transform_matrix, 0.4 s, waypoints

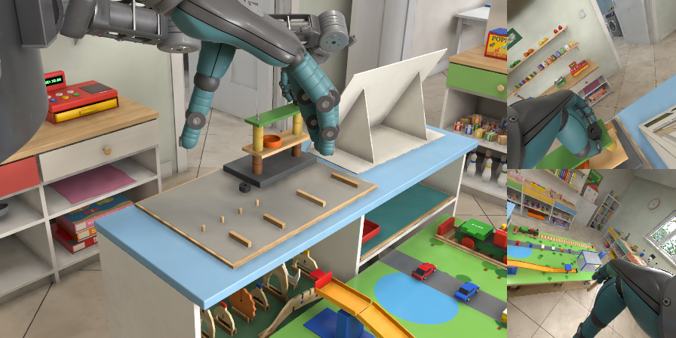R 388 -361 485, 0 0 -100, 100 0 0, 96, tips 15 -12 123, 21 106 124, 4 106 125, -13 107 122. L 575 566 194, 0 1 -100, 64 -77 -1, 34, tips 15 -22 124, 24 -71 125, 6 -71 125, -10 -40 66. Base. Camera 351 -829 682, 7 89 -44, 100 -7 1
right matrix: -0.001 1.000 0.000 0.388 1.000 0.001 0.001 -0.361 0.001 0.000 -1.000 0.485; gripper: 0.096; thumb: 0.015 -0.012 0.123; index: 0.021 0.106 0.124; middle: 0.004 0.106 0.125; ring: -0.013 0.107 0.122
left matrix: 0.769 0.639 -0.002 0.575 0.639 -0.769 0.006 0.566 0.002 -0.006 -1.000 0.194; gripper: 0.034; thumb: 0.015 -0.022 0.124; index: 0.024 -0.071 0.125; middle: 0.006 -0.071 0.125; ring: -0.010 -0.040 0.066
base: 0.000 0.000 0.000

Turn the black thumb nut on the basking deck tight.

left matrix: 0.807 0.591 -0.002 0.576 0.591 -0.807 0.006 0.565 0.002 -0.006 -1.000 0.194; gripper: 0.023; thumb: 0.015 -0.028 0.124; index: 0.024 -0.065 0.125; middle: 0.006 -0.065 0.125
